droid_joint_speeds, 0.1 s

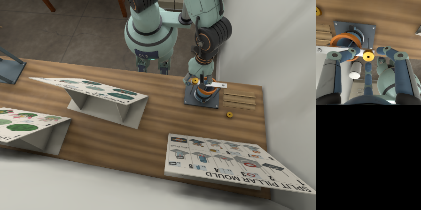R joints -43 15 118 -8 42 164, 293 284 161, 0 0 -100, -42 -91 0, 46, tips 0 -31 147, 27 16 147, -27 15 146. Torso joints 281. Base. Camera 628 203 731, -32 -11 -94, -16 99 -6

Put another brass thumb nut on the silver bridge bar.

[-0.01, -0.08, -0.03, 0.01, 0.10, -0.01, 0.70, 0.000, 0.021, -0.001, -0.021, -0.016, -0.010, 0.023, -0.013, -0.001, 0.000, 0.000, 0.000, 0.00]
